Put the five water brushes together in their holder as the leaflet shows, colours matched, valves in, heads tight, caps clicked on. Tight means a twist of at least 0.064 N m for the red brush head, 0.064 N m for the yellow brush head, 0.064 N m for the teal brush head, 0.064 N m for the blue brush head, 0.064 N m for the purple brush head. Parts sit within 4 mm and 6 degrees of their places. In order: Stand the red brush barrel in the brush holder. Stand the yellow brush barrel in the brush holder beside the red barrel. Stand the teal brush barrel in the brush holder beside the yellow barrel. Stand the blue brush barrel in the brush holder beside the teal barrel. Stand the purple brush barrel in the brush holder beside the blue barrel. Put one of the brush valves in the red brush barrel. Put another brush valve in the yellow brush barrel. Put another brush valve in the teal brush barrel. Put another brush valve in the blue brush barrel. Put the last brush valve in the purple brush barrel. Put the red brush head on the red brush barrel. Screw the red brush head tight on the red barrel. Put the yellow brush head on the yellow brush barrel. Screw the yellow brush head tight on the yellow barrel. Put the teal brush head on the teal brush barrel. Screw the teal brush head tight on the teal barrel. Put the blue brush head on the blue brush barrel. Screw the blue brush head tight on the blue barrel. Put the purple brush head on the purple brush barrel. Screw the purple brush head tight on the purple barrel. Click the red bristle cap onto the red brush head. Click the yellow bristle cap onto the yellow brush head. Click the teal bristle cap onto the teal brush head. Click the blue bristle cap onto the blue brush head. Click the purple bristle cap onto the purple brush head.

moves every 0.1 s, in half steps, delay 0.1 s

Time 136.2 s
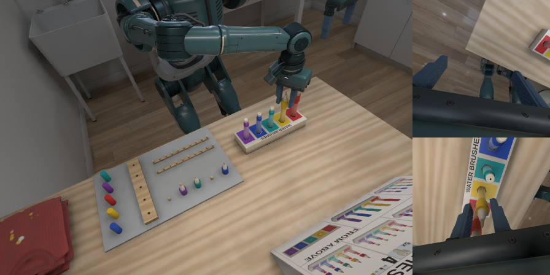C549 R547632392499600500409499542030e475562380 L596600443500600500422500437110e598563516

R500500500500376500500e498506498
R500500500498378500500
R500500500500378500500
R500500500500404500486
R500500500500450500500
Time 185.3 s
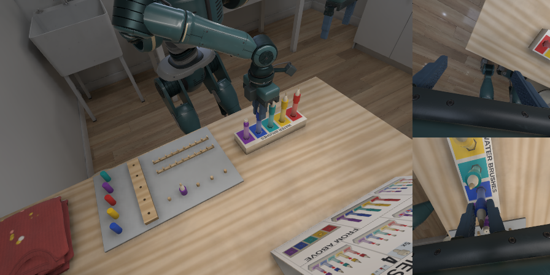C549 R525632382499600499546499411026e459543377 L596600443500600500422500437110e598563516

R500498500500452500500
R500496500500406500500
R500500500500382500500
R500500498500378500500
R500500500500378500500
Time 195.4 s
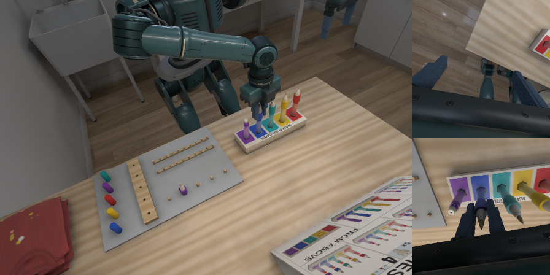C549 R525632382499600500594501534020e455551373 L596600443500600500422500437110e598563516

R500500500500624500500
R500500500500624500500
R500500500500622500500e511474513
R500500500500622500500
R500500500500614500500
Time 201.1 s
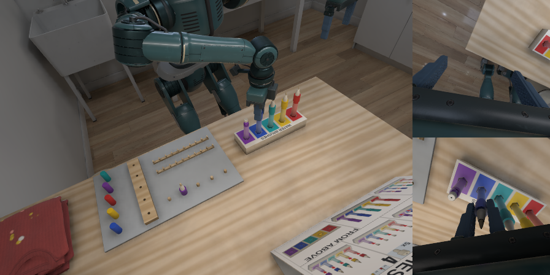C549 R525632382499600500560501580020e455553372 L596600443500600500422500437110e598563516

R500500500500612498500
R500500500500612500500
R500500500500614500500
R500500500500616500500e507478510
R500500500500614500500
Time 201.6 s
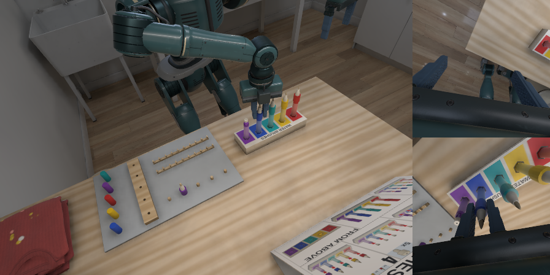C549 R525632382499600499599501490020e456549374 L596600443500600500422500437110e598563516

R500500500500606500500
R500500500500570498500
R500500500500528498500
hold
hold
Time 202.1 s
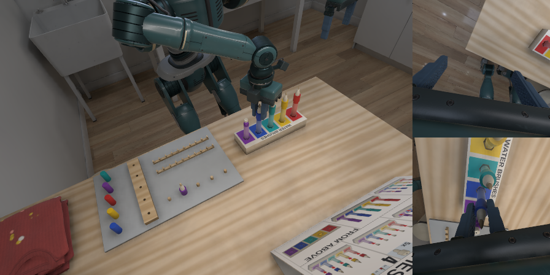C549 R525632382499600499575500434020e457547375 L596600443500600500422500437110e598563516

R500500500500528500500
R500500500500554500500
R500500500500544500500
hold
hold
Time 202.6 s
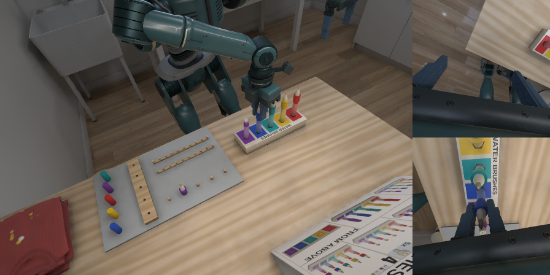C549 R525632382499600499556500417020e458546376 L596600443500600500422500437110e598563516

hold
R502500500500476500500
R500500500500456500500
R500500500500464500500
R500502500500486500513
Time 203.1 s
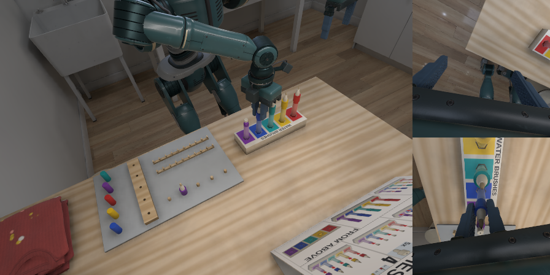C549 R525632382499600499571500429020e457547375 L596600443500600500422500437110e598563516

hold
hold
hold
R500496500500496500500
R500472500500480500500
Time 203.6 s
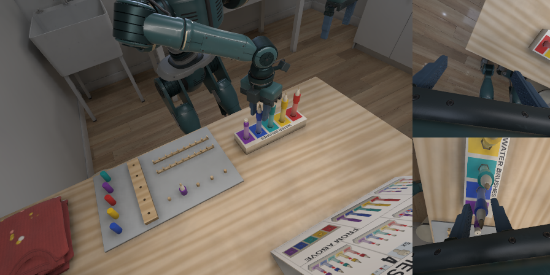C549 R525633382499600499573500431033e457547375 L596600443500600500422500437110e598563516

R498444498500462500500
R492416494500442500500
R481406487500430500500
R456422466500424500500
R431452447500422502500e423496486
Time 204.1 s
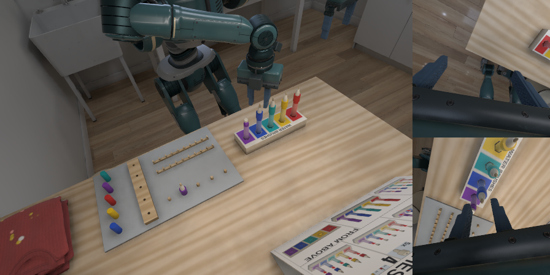C549 R523615380500600499596500471033e448542374 L596600443500600500422500437110e598563516

R417488436500420502500e415512482
R414516432500420502500e413526482
R412532432500422502500
R412534432500422502500
R412534432500422500500
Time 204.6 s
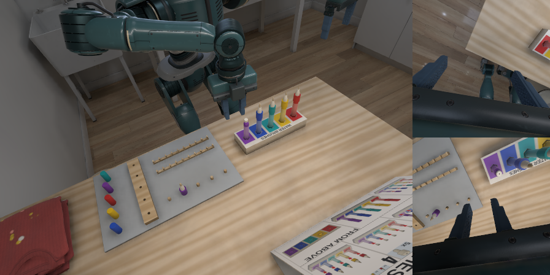C549 R501615363499600499591501541033e425549370 L596600443500600500422500437110e598563516

R412534432500422500500
R412534432500422502500
R414534432500422502500e438528509
R414534432500420500500e444526511
R417538434500420500500e450528511
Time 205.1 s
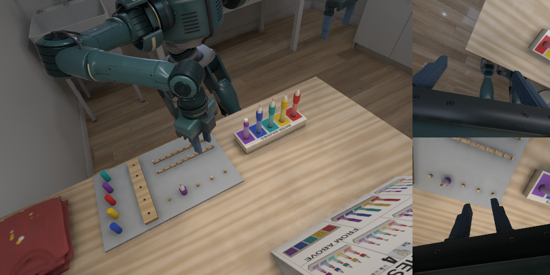C549 R478624345498600500543500590033e407558371 L596600443500600500422500437110e598563516

R423554442500422500500e462530508
R440566453500424500500
R462564470498436500500
R483552487498454500500
R496530496500476500500
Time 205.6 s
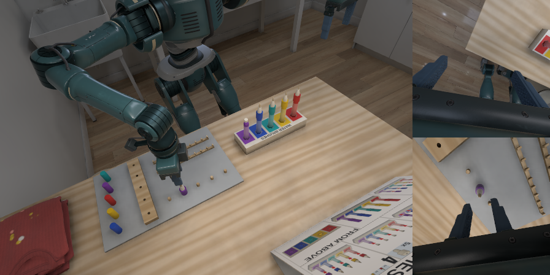C549 R462639333499600500480499598033e401565372 L596600443500600500422500437110e598563516

hold
R502500500498498500500
hold
hold
R500520502502502500500
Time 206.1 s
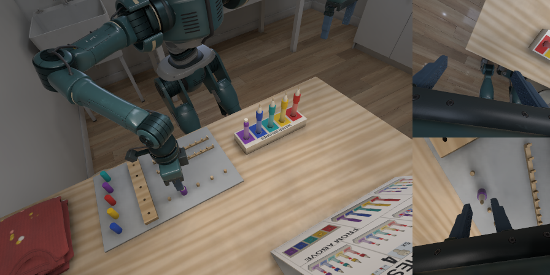C549 R462641333498600500473500596033e402566372 L596600443500600500422500437110e598563516

R500540502
R500552502
R500552500500502500495
R500548500
R500540500
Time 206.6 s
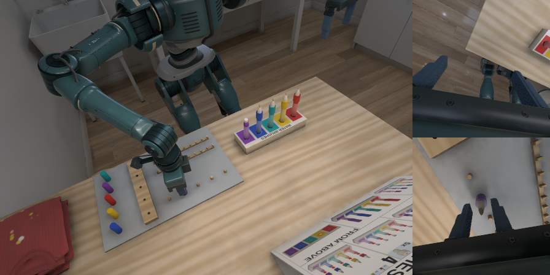C549 R462652334498600501474499597028e404570371 L596600443500600500422500437110e598563516

R500524500
hold
hold
R500500500500500500483
hold
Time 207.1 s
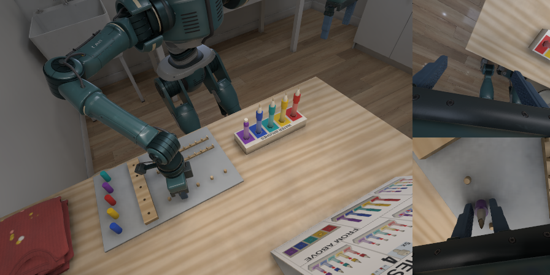C549 R462656334498600501474499597028e405571370 L596600443500600500422500437110e598563516

hold
hold
hold
hold
R500474500500484500500
R504448504500468500500
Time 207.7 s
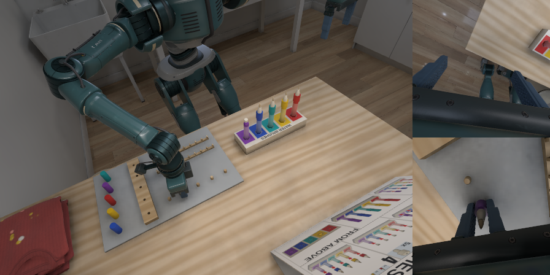C549 R462655334498600501470499595020e405570371 L596600443500600500422500437110e598563516

R529438525500452500500e500474502
R556444547500442500500e520472495
R575452560500438500500
R579456564500438500500
R579460566502438500500
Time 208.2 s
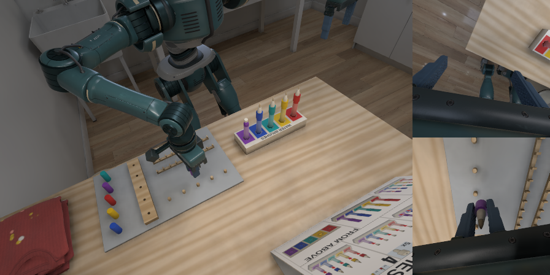C549 R476641345498600500428499569020e409564370 L596600443500600500422500437110e598563516

R580460568502436500500
R582460568502438500500e558476491
R581460566500438500500e566474493
R581460566500438498500e568474497
R579462566500438498500
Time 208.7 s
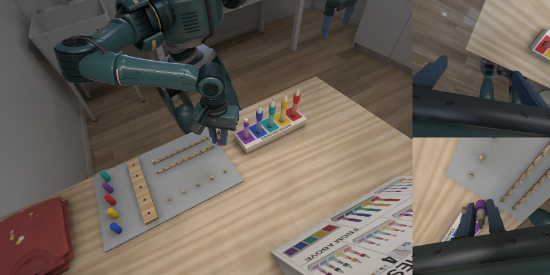C549 R498630362498600500402498519020e425558368 L596600443500600500422500437110e598563516

R579464566500438500500
R575470562502440500500
R556488547502450500500
R535506528500464500500
R517510513500480498500
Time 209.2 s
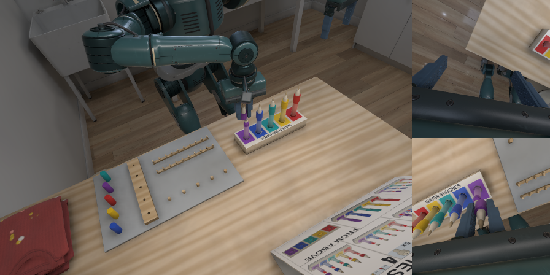C549 R514625376498600500404498471020e441556368 L596600443500600500422500437110e598563516

hold
R500500500
hold
R500502500
R500506502
R498508502
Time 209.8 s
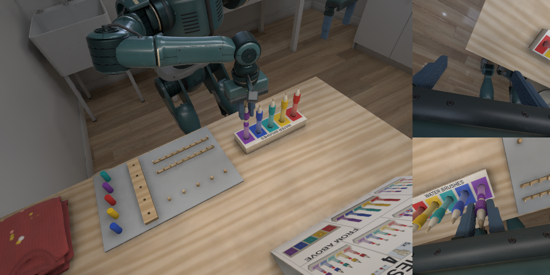C549 R515626377499600500405499468020e441557368 L596600443500600500422500437110e598563516

R498510502498500502500
R500512500
R500512500
R500512500
R500510500
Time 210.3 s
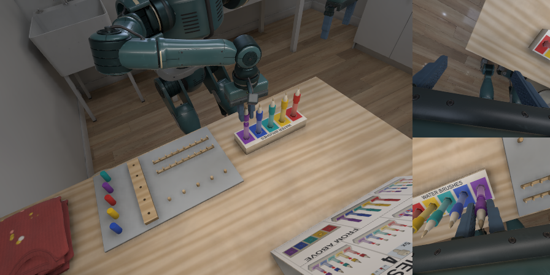C549 R514629377498600499405498468020e442558368 L596600443500600500422500437110e598563516

hold
hold
hold
R500502500500456500500e498498500
R500506500500410500500
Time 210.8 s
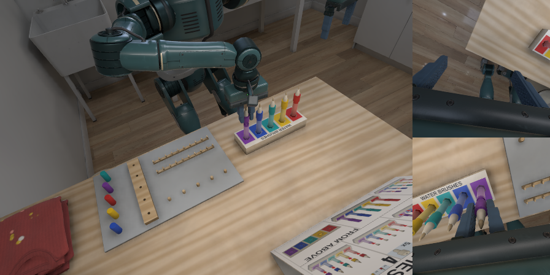C549 R514630377498600499409498458020e442558368 L596600443500600500422500437110e598563516

R500508500500390500500
R500510498500390502500
R498514498500388502500e502512498
R500510500502404500500e498508498
R498508500500482500500
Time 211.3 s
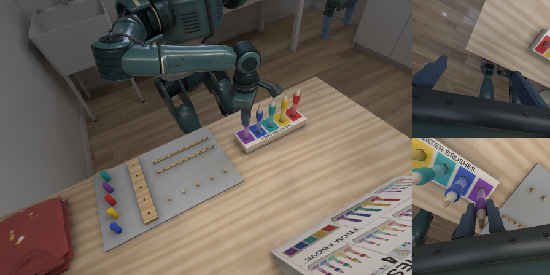C549 R515631377499600500483499402020e442561367 L596600443500600500422500437110e598563516

R498508500498566502500
R500508500500614502500e504492502
R498508500500624500500e502492502
R498508500500626500500e500490502
R498508500500626500500e502492502
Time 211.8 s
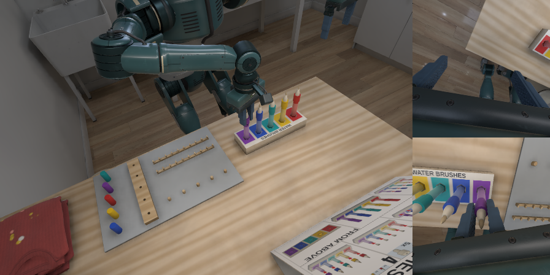C549 R515632377499600499414499449020e442559368 L596600443500600500422500437110e598563516

R500508500500626500500e504494502
R500508500500626500500e502494502
R500508500500626500500e504488504
R498508500500626500500
R500508500500628500500
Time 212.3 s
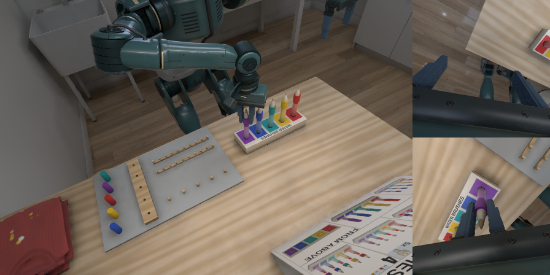C549 R515632377498600499416499555020e443556369 L596600443500600500422500437110e598563516

R500508500500628500500
R500508500500626500500e504488504
R500508500498626498500e502486504
R500508500498626500500e504486504
R500508500500626500500e506484506
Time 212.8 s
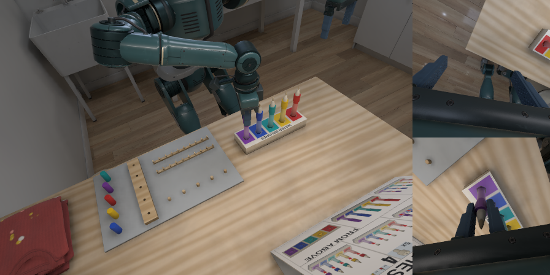C549 R515632377498600499513501599020e444553370 L595600443500600500422500437110e598563516

R500508500500628500500
R498508500500628500500
R498508500500626500500
R500508500500626500500
R500508500500626500500e510480509
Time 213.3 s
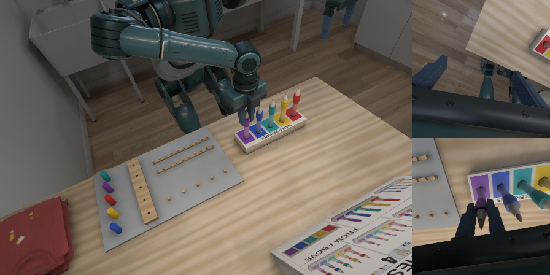C549 R515632377499600499595502531020e445549371 L595600443500600500422500437110e598563516

R500508500500626500500
R498508500500626500500e506488506
R498508500500626500500e502502500
R498508500500626500500e502500500
R500508500500620500500e506490506
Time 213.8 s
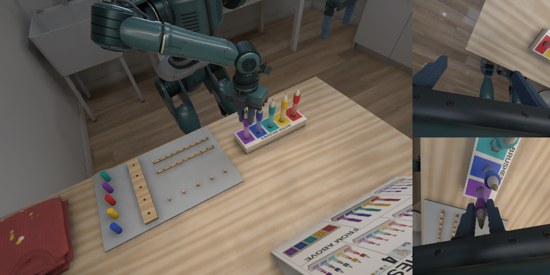C549 R515632377499600499569500428020e447546373 L596600443500600500422500437110e598563516

R500508500500578500500
hold
hold
R498508500500502500500
hold
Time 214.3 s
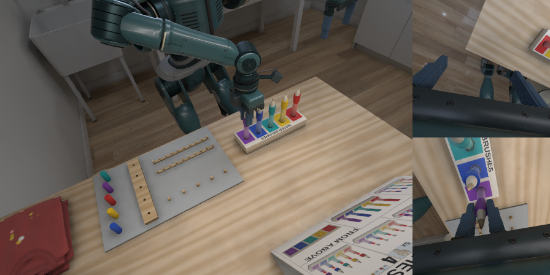C549 R515632377499600499542500409020e447544373 L596600443500600500422500437110e598563516

hold
R500504500500502500510
R500500500500494500500
R500500500500452500500
R500498500500406500500
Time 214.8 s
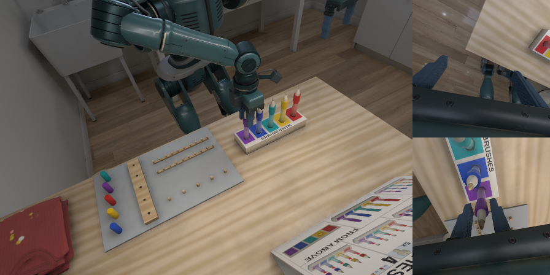C549 R515632377499600499554500416030e447545373 L596600443500600500422500437110e598563516

R498500500500382502500
R500500498500376502500
R500500500502376500500
R500500500502376500500e494512494
R500500500500376500500
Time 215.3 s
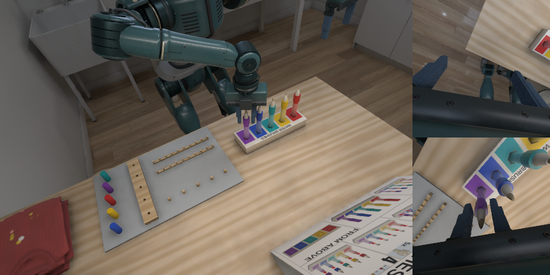C549 R514632377498600500600502509030e445550371 L596600443500600500422500437110e598563516

R502500500500376500500
R500500500500378500500
R498500500500378500500
R500500500500376500500e496512496
R500502500500376500500
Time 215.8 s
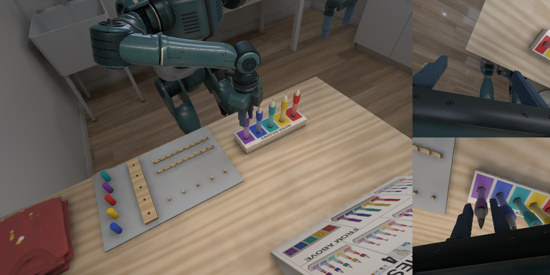C549 R514632377499600499536501593030e443554369 L596600443500600500422500437110e598563516

R500500500500376500500
R498500500500378502500
R500500500500378502500e500508498
R502500498500376500500
R500500500500376500500
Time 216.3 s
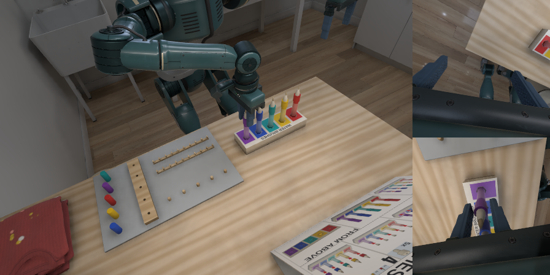C549 R515632377499600499431500573030e443558368 L596600443500600500422500437110e598563516

R498500500500378500500e498508498
R500500500500376502500
R502500500500376502500
R500500500502376502500
R498500498502386500486e498506498
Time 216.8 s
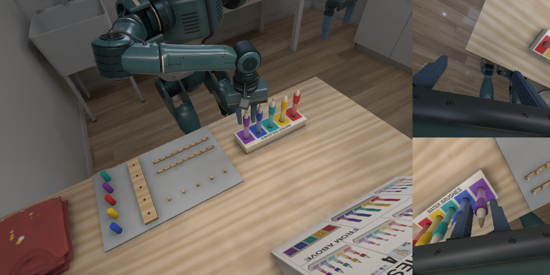C549 R514632377498600499405498470030e442561368 L596600443500600500422500437110e598563516

R500500500500426500500
hold
hold
R500502500500508500500
R500502500500550500493
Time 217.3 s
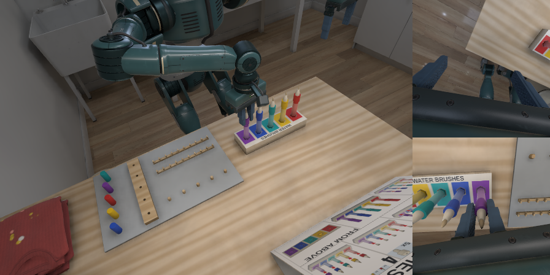C549 R515632377499600499418498442020e442561368 L596600443500600500422500437110e598563516

R500502500500594500500
R500502500500618498504
R500502500500624498500e498488502
R500502500500624498500
R500502500500622500500
